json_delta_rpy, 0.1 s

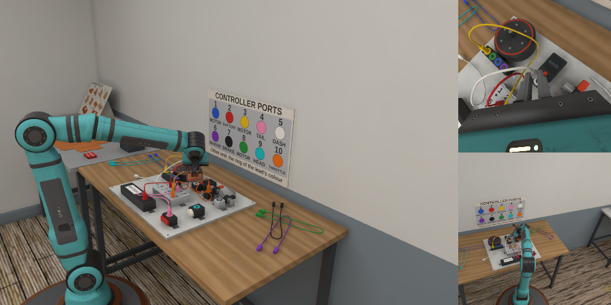R 561 -120 121, 48 46 -75, 69 -72 0, 12. Base. Camera -463 -1189 725, 72 61 -33, 66 -75 3

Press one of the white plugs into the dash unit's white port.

{"arm": {"position": {"x": 0.1, "y": 0.2, "z": -4.2}, "grip": 0.00}}
